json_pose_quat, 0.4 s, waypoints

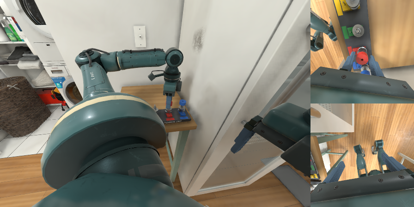R 283 56 167, 0 0 -100, 0 -100 0, 110. L 303 422 81, 0 0 -100, 64 77 0, 42. Base. Head 65 36. Camera 67 79 378, 34 73 -59, 90 -43 0
{"right": {"position": [0.283, 0.056, 0.167], "rotation": [0.000, 1.000, 0.000, 0.000], "gripper": 0.110}, "left": {"position": [0.303, 0.422, 0.081], "rotation": [0.002, -0.338, -0.941, 0.000], "gripper": 0.042}, "base": [0.000, 0.000, 0.000], "head": [1.130, 0.630]}

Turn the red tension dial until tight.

{"left": {"position": [0.304, 0.422, 0.081], "rotation": [0.002, -0.337, -0.942, -0.001], "gripper": 0.034}, "head": [1.129, 0.630]}
